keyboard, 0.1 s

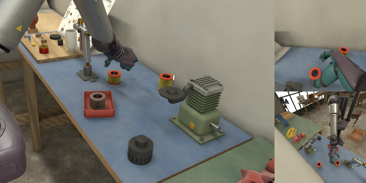R -39 435 1014, -27 77 57, 90 0 43, 76, tips 15 1 125, 24 93 126, 6 92 126, -10 40 66, -21 39 59. Camera 507, 4 48 88, 100 -8 0

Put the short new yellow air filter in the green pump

> a4 f12 w6
